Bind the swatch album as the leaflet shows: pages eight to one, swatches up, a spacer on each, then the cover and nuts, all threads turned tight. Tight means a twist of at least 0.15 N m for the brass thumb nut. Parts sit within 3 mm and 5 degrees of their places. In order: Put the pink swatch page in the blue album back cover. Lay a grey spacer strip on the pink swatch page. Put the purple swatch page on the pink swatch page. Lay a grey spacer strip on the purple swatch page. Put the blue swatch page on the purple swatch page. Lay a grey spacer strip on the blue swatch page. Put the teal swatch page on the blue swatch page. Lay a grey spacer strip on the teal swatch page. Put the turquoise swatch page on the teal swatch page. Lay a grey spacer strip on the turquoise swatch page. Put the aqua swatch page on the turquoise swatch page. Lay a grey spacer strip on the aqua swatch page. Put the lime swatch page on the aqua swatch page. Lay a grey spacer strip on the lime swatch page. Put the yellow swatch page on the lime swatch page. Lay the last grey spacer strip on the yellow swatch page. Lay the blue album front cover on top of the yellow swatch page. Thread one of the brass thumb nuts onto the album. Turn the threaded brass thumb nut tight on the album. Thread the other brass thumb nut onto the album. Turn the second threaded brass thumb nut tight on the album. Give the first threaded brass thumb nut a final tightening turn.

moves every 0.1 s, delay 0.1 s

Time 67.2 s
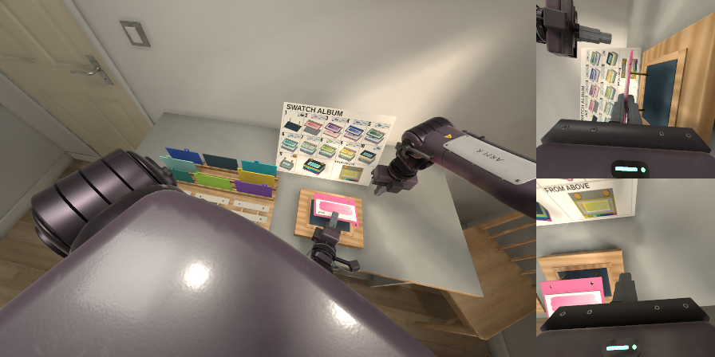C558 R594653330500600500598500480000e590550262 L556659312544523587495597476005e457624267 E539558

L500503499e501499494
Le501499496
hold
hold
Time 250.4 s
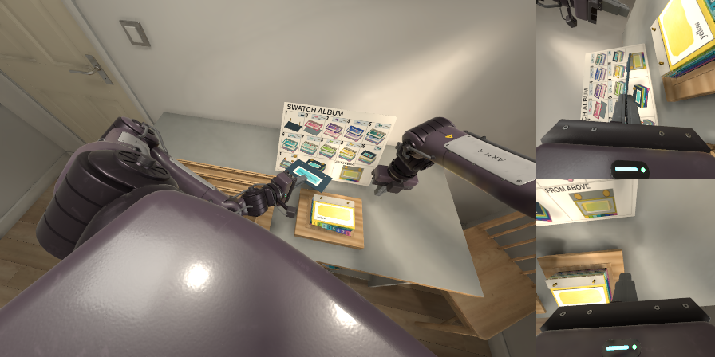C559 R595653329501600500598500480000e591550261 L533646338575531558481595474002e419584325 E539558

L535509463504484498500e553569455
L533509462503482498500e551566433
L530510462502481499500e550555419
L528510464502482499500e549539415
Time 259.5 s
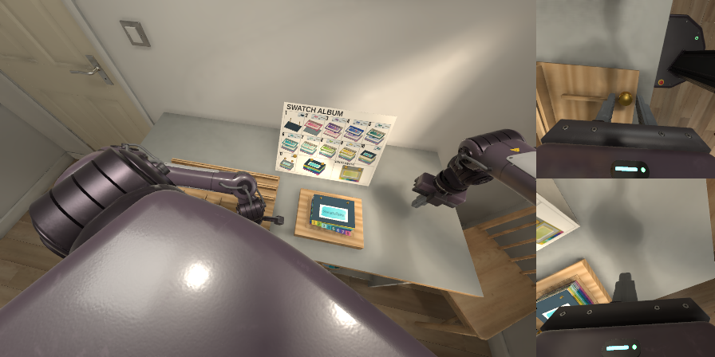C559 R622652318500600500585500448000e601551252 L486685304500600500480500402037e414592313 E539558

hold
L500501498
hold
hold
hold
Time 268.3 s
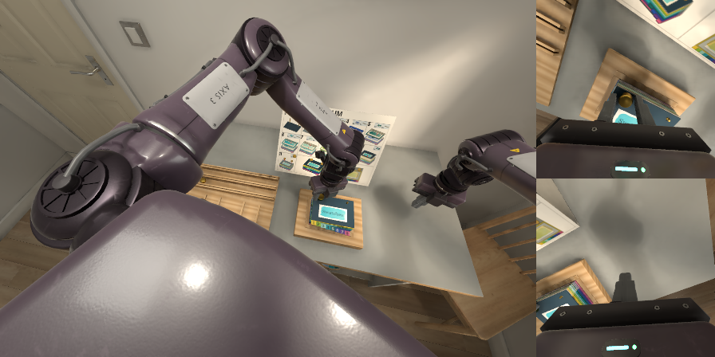C559 R622652318500600500585500448000e601550252 L547665331500600500595500531033e492544337 E539558

L499499500500445500500
L499499500500445500500
L499500499500445500500
L499500499501445500500
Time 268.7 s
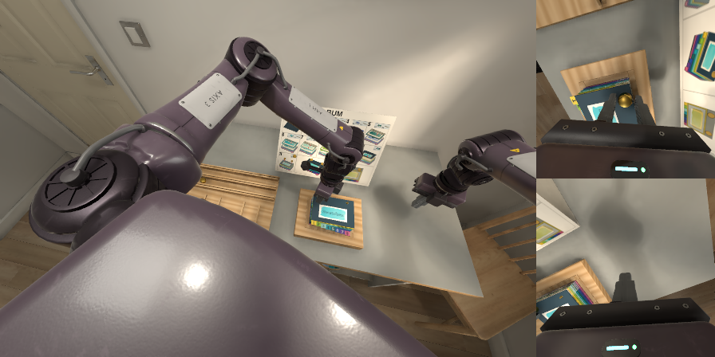C559 R622652318500600500585500448000e601550251 L548665331500600500540500592033e487552339 E539558

L499499499501445500500
L499499499500445499500
L499500499500445499500
L499500499500445500500
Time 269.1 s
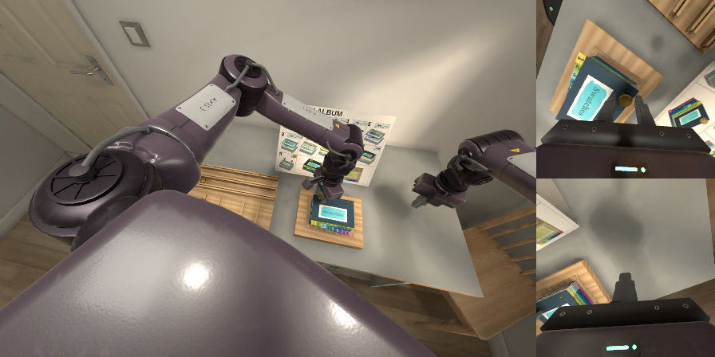C559 R622652318500600500585500448000e601550251 L547665331500600500449500586033e482561340 E539558

L499499499500445500500
L499499499501445500500
L499499499500445500500e500511498
L499500499500445500500
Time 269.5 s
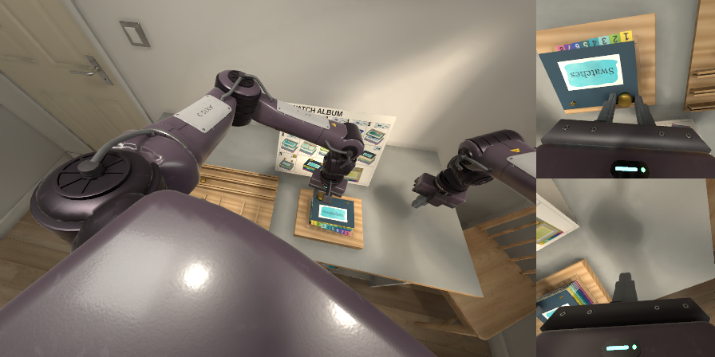C559 R622652318500600500585500448000e601550251 L547665331500600500402500520033e480567340 E539558

L500499499500445500500
L499499498500445500500
L499499499500445500500e503504498
L499500499500445500500e504499499
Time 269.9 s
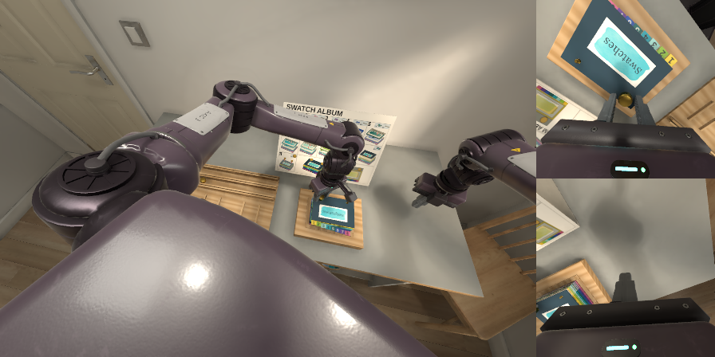C559 R622652318500600500585500448000e601550251 L547665331500600500414500449033e478571339 E539558

L500499499500445500500e504499499
L499499499500445500500e503501499
L499499500501445500500e503500499
L499500499500445500500e502501499
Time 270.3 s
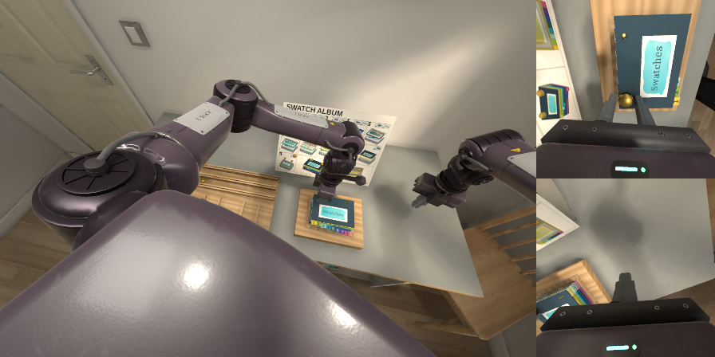C559 R622652318500600500585500448000e601550251 L547665331500600500480500402033e479570339 E539558

L500499499500445500500e503500499
L499499499500445500500e503499499
L499499499500445500500e502500499
L499500499500447500467
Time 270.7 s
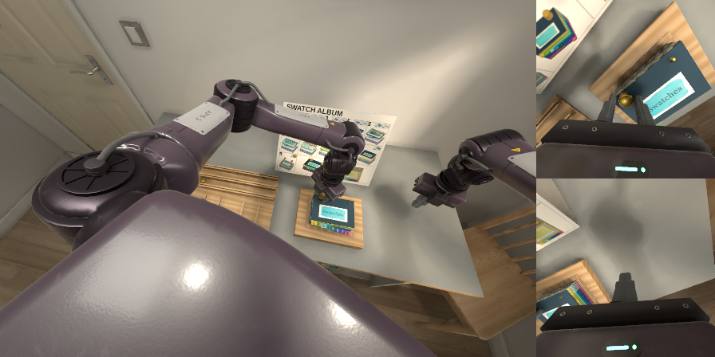C559 R622652318500600500585500448000e601550251 L547665331500600500559500419033e479570339 E539558

L499499499500460500500
L499499499500476500500
L499499499501489500500
hold
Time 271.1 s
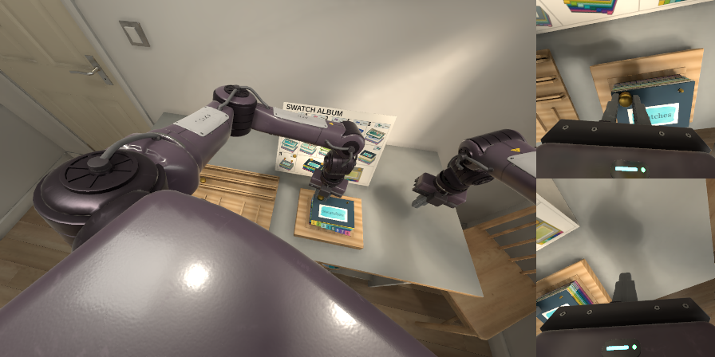C559 R622652318500600500585500448000e601550251 L548665331500600500591500459024e478573339 E539558

L499500500500500500500
hold
hold
hold
L499500500500524500500e504493501
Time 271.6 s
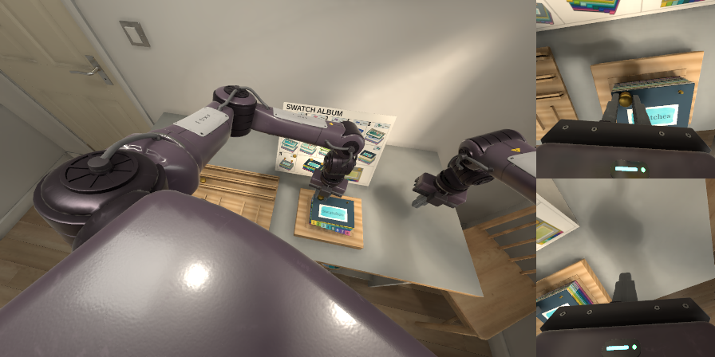C558 R622652318500600500585500448000e601550252 L548665331500600500592500460024e478573339 E539558

L499500500500547500500
L499500500500556500500
L499500500500557500500e506485502
L499500500500557500500
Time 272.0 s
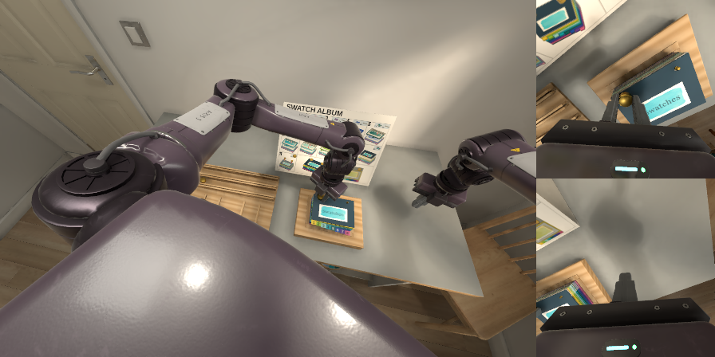C558 R622652318500600500585500448000e601550252 L548665331500600500556500417024e479569340 E539558

L499500500500557500500
L499500499500556500500
L499500499500556500500e510487499
L499500499500557500500
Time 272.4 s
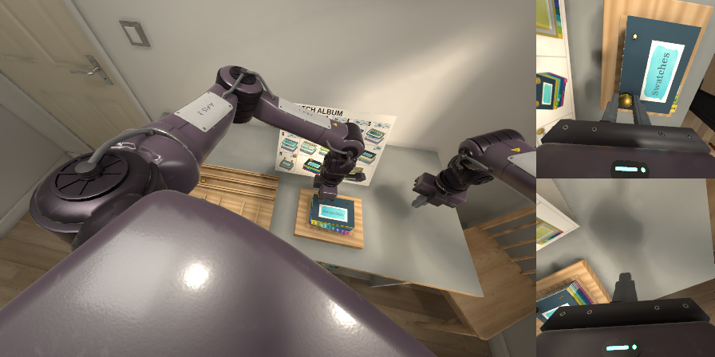C559 R622651318500600500585500448000e601550252 L548665331500600500464500407024e482562340 E539558

L499500499500557500500
L499500499500556501500e512485497
L499500499500556500500
L499500499500557500500
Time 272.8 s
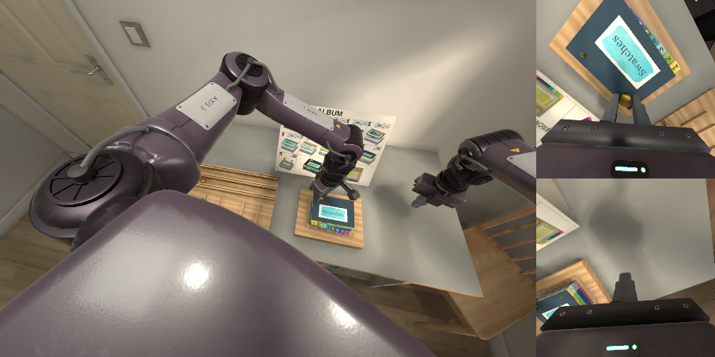C559 R622652318500600500585500448000e601550252 L548665331500600500410500456024e485557340 E539558

L499500499500557500500
L498500499500556500500e513484495
Re497502505 L498500499501556500500e512488495
L498500499501557500500e506496497
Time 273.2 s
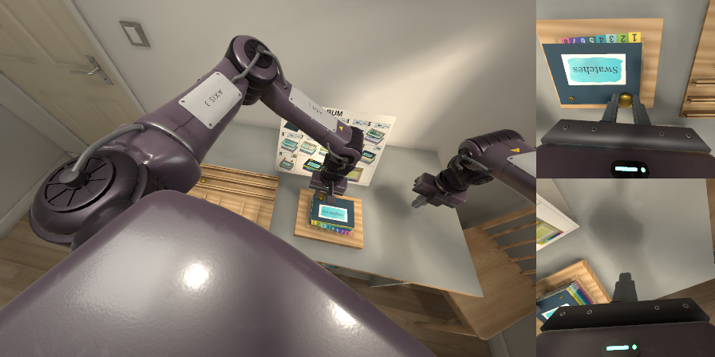C559 R622652318500600500585500448000e601550252 L548665331500600500408500539024e488550339 E539558

L498500499500557500500e503500499
L498500499500556501500e504502499
L498500499500556501500e504503499
L498500499500556500500e501504500
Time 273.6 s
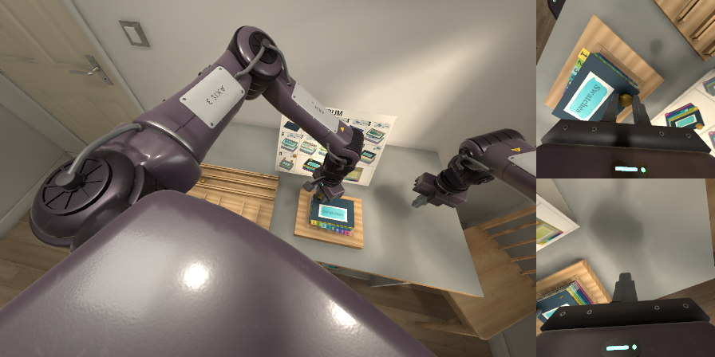C559 R622651318500600500585500448000e601549251 L548665331500600500470500595024e489548338 E539558

Re496504504 L498500499500556500500e502503499
L498500500500556500500e503502498
Re496504503 L498500500500557500500e503503499
L498500500500557500500e503500499
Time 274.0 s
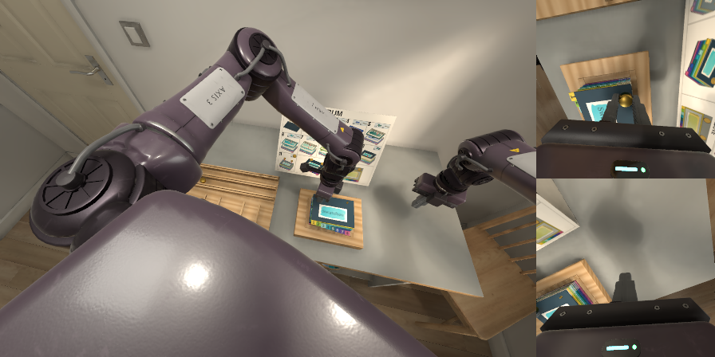C559 R622652318500600500585500448000e601550251 L548665331500600500552500585024e489548338 E539558

L498500500500556500500
L498500500501556500500
L498500500501553500510
L498500500500533500500
